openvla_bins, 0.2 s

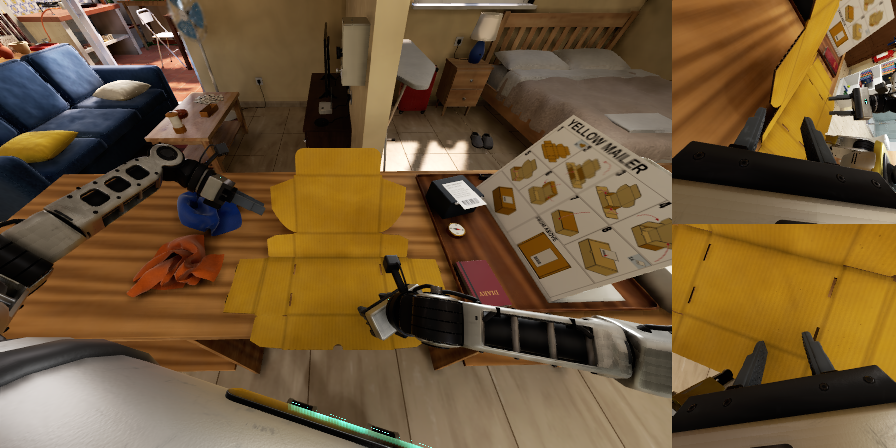R 84 181 503, -25 24 94, 86 -39 33, 49. L -194 -42 564, 80 43 42, 34 25 -91, 49. Base. Head 14 50. Camera 1348, 0 -64 -76

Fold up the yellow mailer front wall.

133 134 120 128 123 122 69 135 144 119 120 84 121 139 128 128 128 128 128
